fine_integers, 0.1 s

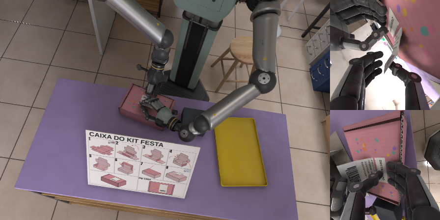R 485 -43 913, 41 2 -91, -91 -5 -41, 9, tips 0 -14 145, 23 12 147, 0 12 147, -23 12 147. L 569 -32 951, -23 -96 -18, 58 1 -81, 10, tips 0 15 145, 23 -13 147, 0 -13 147, -23 -13 146. Base. Camera 1018 170 1899, -44 -10 -89, -42 90 10
48490,-4313,91260,-20368,19243,-4149,857,0,-1392,14504,2303,1210,14660,0,1236,14661,-2303,1234,14652,56878,-3209,95051,9128,20546,-18467,1008,0,1457,14474,2303,-1310,14689,0,-1321,14661,-2303,-1288,14641,0,0,0

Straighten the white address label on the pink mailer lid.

48498,-4331,90578,-20357,19298,-4089,1486,0,-1400,14470,2303,1877,14910,0,1931,14864,-2303,1905,14899,57016,-3232,94923,9706,20111,-17804,1031,0,1413,14489,2303,-1271,14688,0,-1245,14695,-2303,-1239,14675,11,1,1
